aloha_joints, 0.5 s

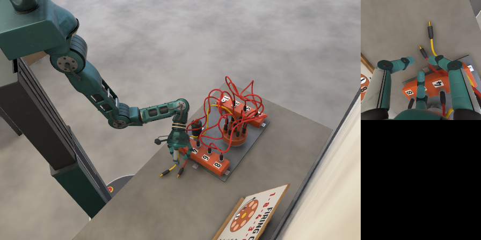R joints 16 8 89 -55 -111 -83, 337 -200 112, -15 -22 -96, 58 77 -27, 36, tips 0 -26 153, 23 13 153, -23 13 152. Torso joints 839. Base. Camera 149 -841 1180, 20 61 -77, 91 -40 -8
[0.277, 0.138, 1.549, -0.968, -1.933, -1.445, 0.25, 0.000, -0.026, 0.153, 0.023, 0.013, 0.153, -0.023, 0.013, 0.152, 0.839, 0.000, 0.000, 0.000]

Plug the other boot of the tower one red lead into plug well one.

[0.286, 0.164, 1.410, -0.937, -1.902, -1.339, 0.24, 0.000, -0.026, 0.153, 0.023, 0.013, 0.153, -0.023, 0.013, 0.152, 0.839, 0.000, 0.000, 0.000]
